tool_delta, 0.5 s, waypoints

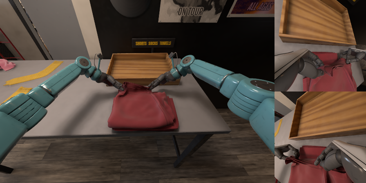R 68 380 446, -83 27 -48, -11 76 64, 0, tips 4 51 118, 20 38 120, 4 66 124. L -77 378 432, 84 27 -48, -11 -77 -63, 2, tips 9 -43 124, 23 -58 125, 5 -62 126. Base. Head 0 43. Camera 1277, 0 68 73, 100 0 0

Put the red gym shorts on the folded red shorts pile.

R504506494500500500501t515518491i498489493m500492497 L507490491500500500498t511469485i497518492m500514494 B500500500
